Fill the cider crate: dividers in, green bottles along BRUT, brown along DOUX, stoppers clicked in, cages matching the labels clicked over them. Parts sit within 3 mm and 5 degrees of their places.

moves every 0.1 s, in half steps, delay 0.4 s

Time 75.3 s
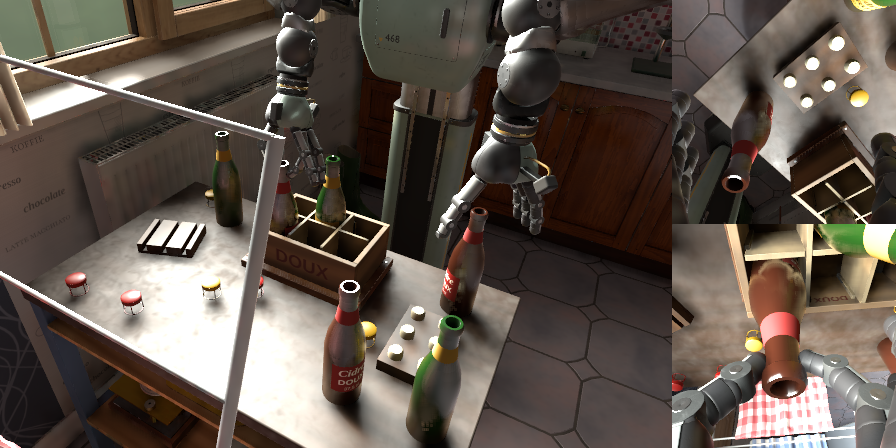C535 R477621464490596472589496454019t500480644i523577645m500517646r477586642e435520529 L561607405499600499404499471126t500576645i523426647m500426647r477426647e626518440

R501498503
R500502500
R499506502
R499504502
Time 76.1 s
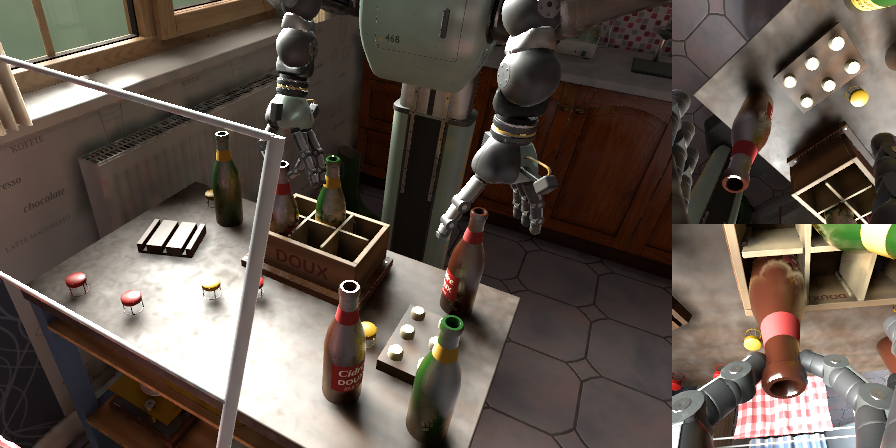C535 R478621463490596472589496454019t500480644i523577645m500517646r477586642e435520529 L561607405499600499404499471126t500576645i523426647m500426647r477426647e626517440

R499508502t500509497m500487495
R499510502t500499500m500499500
R499508502m500501500
R497506501t500499500
R497502501501500498500
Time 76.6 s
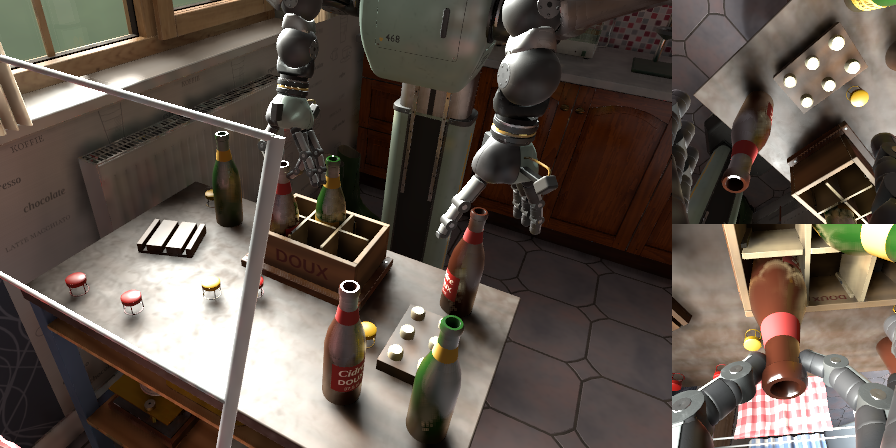C535 R478621464490596472589496454019t500480644i523577645m500517646r477586642e435521529 L561608405499600499404499471126t500576645i523426647m500426647r477426647e626518440

Rt500499500m500500499
R501498503t500495500i500502499m500504500r500501499
Rt500490500i500512493m500510500r500508494
Rt500488500i500514492m500512500r500512491
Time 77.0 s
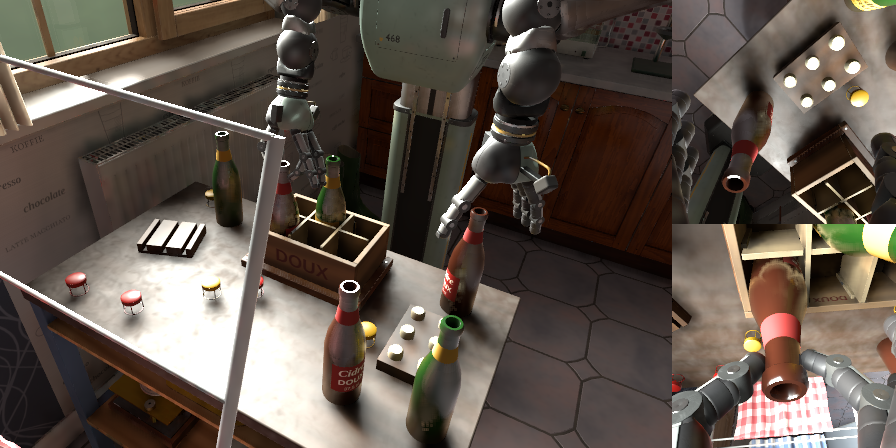C535 R478622464490596472589496454024t500478644i523577645m500520646r477586642e435521528 L561608405499600499404499471126t500576645i523426647m500426647r477426647e626518440

Rt500493500i500518489m500508500r500511492
Ri500514491r500510493
R499488502i500511492r500506495
R501470504r500504497e506478506
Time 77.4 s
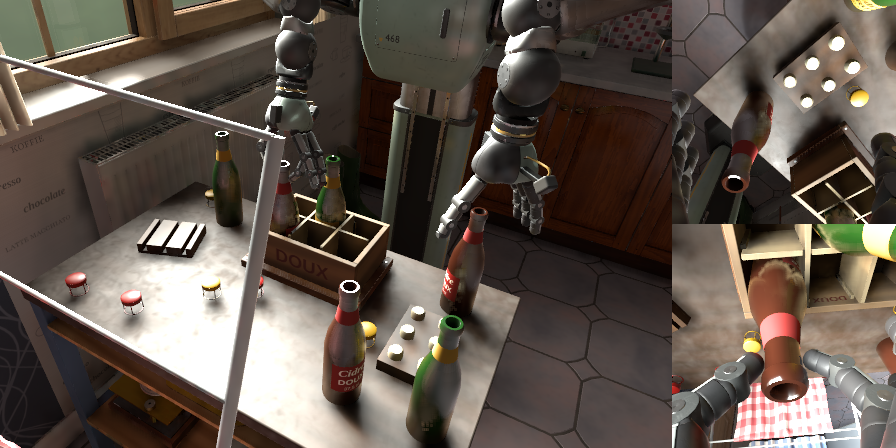C535 R478622464491596472589495454031t500474644i523580644m500523646r477587641e435521529 L561607405499600499404499471126t500576645i523426647m500426647r477426647e626518440

R501456504r500502498
R501454504i500502498
R492462512503496499500
R474468525503490499500
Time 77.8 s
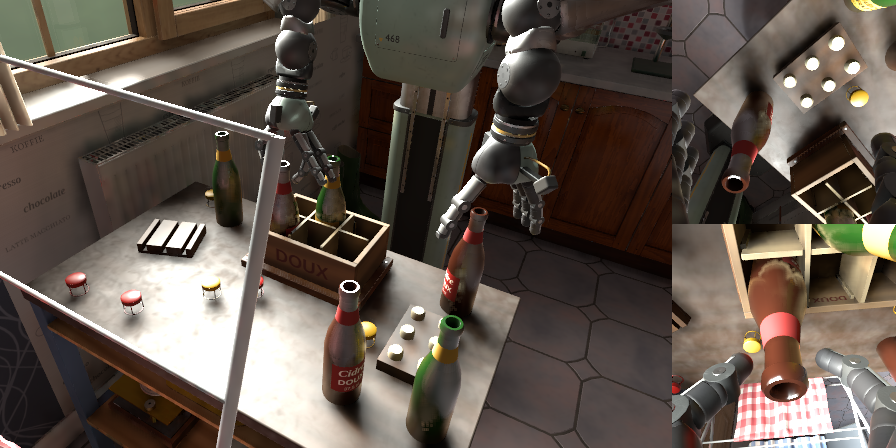C535 R477621463491596473589496454046t500468644i523599632m500531646r477601631e435521529 L561608405499600499404499471126t500576645i523426647m500426647r477426647e626518440

R458476542505486498500
R440484562505484498500
R427490574507482498500e454514600
R422492578508478496500e460520607
